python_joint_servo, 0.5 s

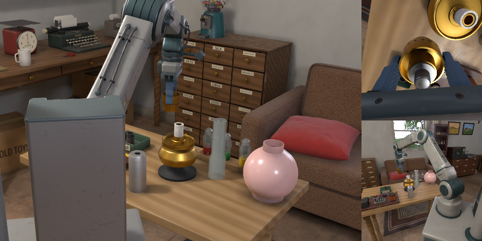R joints 40 39 18 72 -11 71 -90, 592 -290 1006, 1 1 -100, -93 37 0, 59. Torso joints 483. Base. Camera -781 -8 1460, 91 -21 -36, -21 -98 3
arm.servo_j([0.691, 0.681, 0.322, 1.248, -0.200, 1.242, -1.566])
arm.gripper.move(0.059)
torso.move(0.483)
base.move(0.000, 0.000, 0.000)

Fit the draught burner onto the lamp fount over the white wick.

arm.servo_j([0.864, 0.566, 0.492, 1.362, -0.257, 1.280, -2.289])
arm.gripper.move(0.049)
